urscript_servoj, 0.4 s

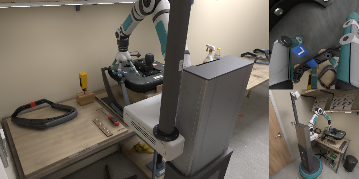R joints 8 31 97 -2 52 -97, 615 -87 262, 0 -3 -100, -1 100 -3, 100, tips 0 -58 147, 112 -36 130, 34 47 147, -34 47 147, -113 -37 129. Torso joints 738. Base. Camera -438 608 791, 71 -53 -46, -59 -81 2
servoj([0.1453, 0.5339, 1.6883, -0.0359, 0.9124, -1.7016])
rq_move(93)
set_thumb([0.000, -0.058, 0.147])
set_index([0.112, -0.036, 0.130])
set_middle([0.034, 0.047, 0.147])
set_ring([-0.034, 0.047, 0.147])
set_little([-0.113, -0.037, 0.129])
set_torso([0.738])
set_base([0.000, 0.000, 0.0000])

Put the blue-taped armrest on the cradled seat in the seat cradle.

servoj([0.1520, 0.5404, 1.6778, -0.0354, 0.9165, -1.7091])
rq_move(95)
set_index([0.113, -0.037, 0.130])
set_middle([0.033, 0.046, 0.146])
set_ring([-0.034, 0.046, 0.147])
